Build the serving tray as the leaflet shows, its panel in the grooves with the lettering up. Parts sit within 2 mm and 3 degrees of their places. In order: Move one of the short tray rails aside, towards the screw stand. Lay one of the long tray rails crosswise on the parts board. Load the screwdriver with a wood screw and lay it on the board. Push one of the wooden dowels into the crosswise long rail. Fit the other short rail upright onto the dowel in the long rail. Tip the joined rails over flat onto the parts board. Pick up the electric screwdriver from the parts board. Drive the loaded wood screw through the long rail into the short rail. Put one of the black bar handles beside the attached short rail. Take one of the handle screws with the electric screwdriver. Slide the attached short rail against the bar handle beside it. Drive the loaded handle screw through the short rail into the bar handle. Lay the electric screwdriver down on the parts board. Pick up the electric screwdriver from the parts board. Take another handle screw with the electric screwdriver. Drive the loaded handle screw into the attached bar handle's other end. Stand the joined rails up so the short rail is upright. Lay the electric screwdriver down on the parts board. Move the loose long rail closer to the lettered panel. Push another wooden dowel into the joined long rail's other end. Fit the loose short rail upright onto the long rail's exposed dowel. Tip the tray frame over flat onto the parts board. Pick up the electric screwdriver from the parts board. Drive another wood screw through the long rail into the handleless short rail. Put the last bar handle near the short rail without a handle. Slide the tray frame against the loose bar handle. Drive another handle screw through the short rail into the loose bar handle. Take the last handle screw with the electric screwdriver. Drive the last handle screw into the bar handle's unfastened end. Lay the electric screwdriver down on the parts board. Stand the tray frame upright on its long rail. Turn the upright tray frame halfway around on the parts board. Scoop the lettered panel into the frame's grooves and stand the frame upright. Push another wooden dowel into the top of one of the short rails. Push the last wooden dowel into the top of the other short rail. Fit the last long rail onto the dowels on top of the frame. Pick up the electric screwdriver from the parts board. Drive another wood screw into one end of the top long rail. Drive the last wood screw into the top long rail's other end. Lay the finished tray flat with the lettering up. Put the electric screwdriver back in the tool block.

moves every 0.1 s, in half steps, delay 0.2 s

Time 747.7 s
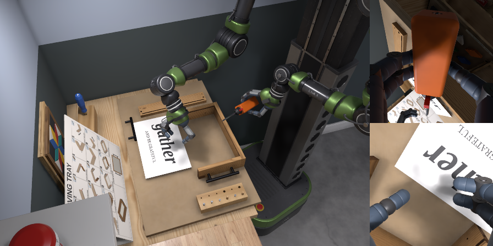C550 R482742436493598481416505555052t500465632i512534633m488534633e538683511 L558747484433568530540567437035t500527645i512475645m488475645e639682411

hold
hold
hold
hold
R495500504499492503500
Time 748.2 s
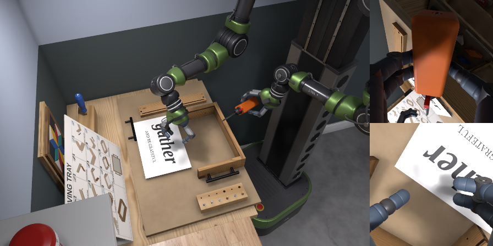C550 R482742436493598481416505555052t500465632i512534633m488534633e538683511 L557747484433568530540567437035t500527645i512475645m488475645e639682411

R485504505498484507500
R472508510495472510500
R464510513494464513500
R459512515495458515500
R459512515495456517500
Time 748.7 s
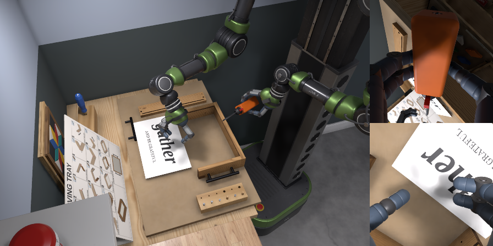C550 R478744437491597478410502543052t500465632i512534633m488534633e535682510 L558747484433568530540567437035t500527645i512475645m488475645e639682411

R459512517495454517500
R459512517495454517500
R462512518497452516500
R464512517497454516500
R466510518497454516500
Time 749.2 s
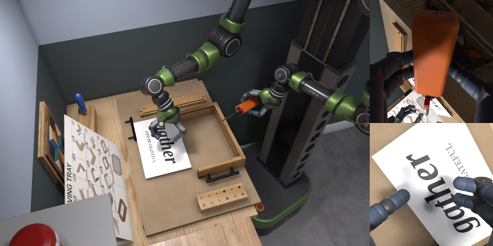C550 R470746440489595472401493516052t500465632i512534633m488534633e528679508 L558747484433568530540567437035t500527645i512475645m488475645e639682411

R469510520497454516500
R471510521499452515500
R471510521498452513500
R474510522498452513500
R478508521498452513500
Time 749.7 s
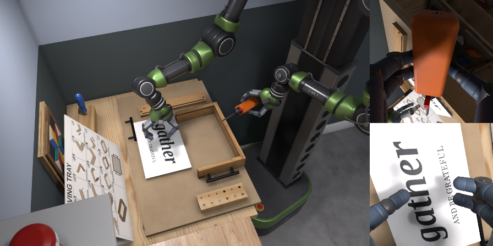C550 R463749443489593466403482483052t500465632i512534633m488534633e523676506 L558747484433568530540567437035t500527645i512475645m488475645e639682411

R480508522498452513500
R483508523500452511500
R483506523500452511500 Lt500464484m500530487
R485506524500452511500
R487506524500452511500
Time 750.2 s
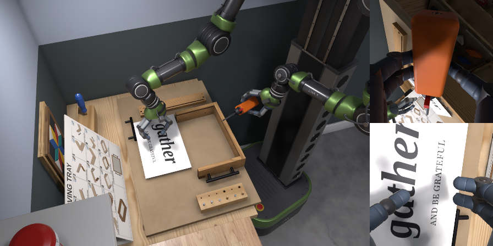C550 R458751448494592461417474451052t500465632i512534633m488534633e518674504 L558747484433568530540567437036t500527645i512475645m488475645e639682411

R487504524500452511500
R489504523499450509500
R490504525499450509500
R490502525499450509500
R490502525499452509500
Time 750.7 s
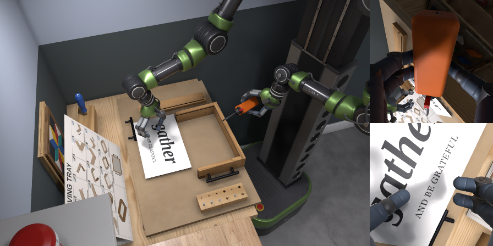C550 R455752452501591459441468426052t500465632i512534633m488534633e516672504 L558747484433568530540567437036t500527645i512475645m488475645e639682411

R489502523499452509500
R491502522499452509500
R489500523499452509500
R489500523499452509500
R487498522499452509500
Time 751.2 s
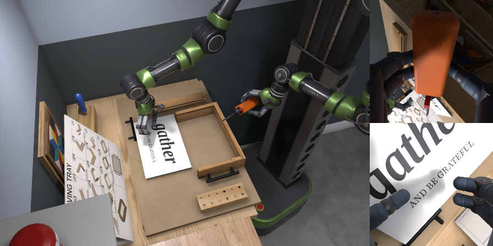C550 R453753457510591460472464411052t500465632i512534633m488534633e515672504 L558747484433568530540567437036t500527645i512475645m488475645e639682411

R488500521499450509500
R487498522499450509500
R487498522499450509500
R484498521499452509500
R484498521499452509500
